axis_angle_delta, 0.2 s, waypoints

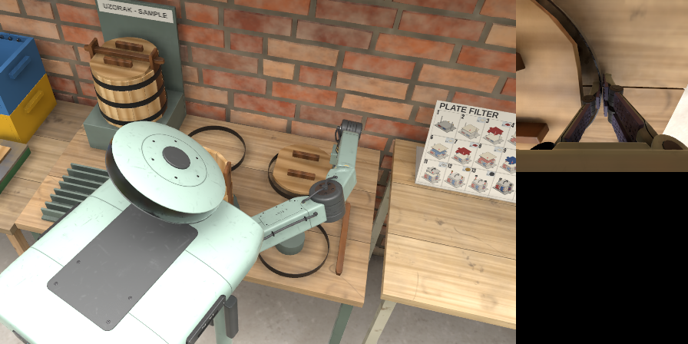R 868 -94 17, -2 3 -100, 35 -93 -4, 3. Base. Camera -326 -485 1423, 56 35 -75, 55 -83 3

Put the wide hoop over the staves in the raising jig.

position: -0.2 -0.1 1.9; rotation: 0.74 0.67 0.00 1.5; gripper: 0.0
base: 0.0 0.0 0.0
